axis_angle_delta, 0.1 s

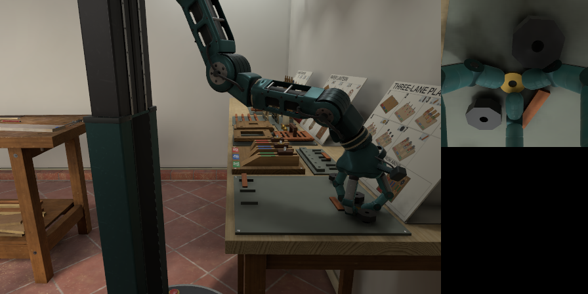R 514 -155 -2, 0 0 -100, -100 -5 0, 20, tips 0 -20 136, 15 9 136, -15 9 136. Base. Camera 356 -823 321, -21 94 -26, 98 21 -1

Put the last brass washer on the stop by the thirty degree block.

position: 0.0 0.0 0.5; rotation: 0.25 0.96 0.14 0.1; gripper: 0.5; thumb: 0.0 0.2 -0.1; index: -0.4 -0.3 -0.2; middle: 0.4 -0.2 -0.2
base: 0.0 0.0 0.0
